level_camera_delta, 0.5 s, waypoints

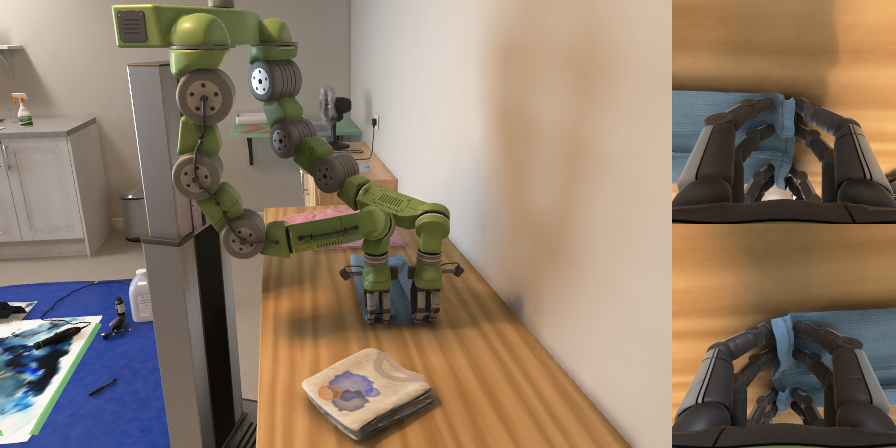R 100 672 1183, 3 100 4, -6 -3 100, 18, tips 18 -17 147, 18 18 146, -18 17 146, -18 -16 147. L 217 671 1188, -4 100 3, 6 3 -100, 19, tips 18 16 147, 18 -18 146, -18 -18 146, -18 17 147. Base. Camera 688, 0 34 94, 100 1 0

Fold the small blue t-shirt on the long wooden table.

R499504505498500501485t500509500i500493502m500493500r500509500 L499504507498500500485t500491500i500507501m500508501r500490500 B500500500
